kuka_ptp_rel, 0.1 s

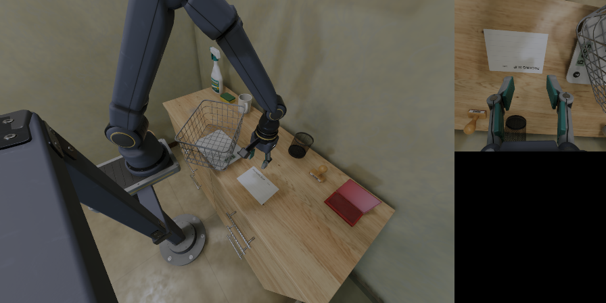R joints 29 29 -1 115 3 38 -44, 435 -187 129, -1 3 -100, -19 98 3, 50. Camera 153 -397 581, 36 52 -77, 82 -57 0

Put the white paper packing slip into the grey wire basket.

PTP_REL {A1 0.53, A2 2.30, A3 -0.58, A4 -0.23, A5 0.33, A6 -2.33, A7 0.57}
